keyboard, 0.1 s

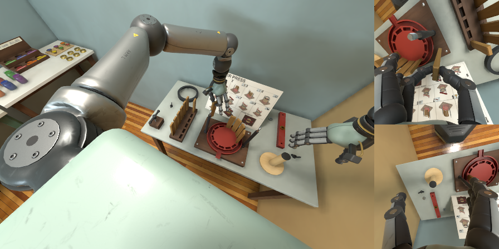R 464 430 162, -1 100 -1, -85 0 52, 126, tips 0 -75 145, 23 74 147, 0 74 147, -23 74 147. L 160 545 491, 5 100 -7, -53 9 84, 5, tips 0 12 144, 23 -80 144, 0 -11 146, -23 -81 144. Base. Camera 800, 0 85 53, 100 0 0

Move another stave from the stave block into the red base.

L> d20 f2 s11 e6 x5
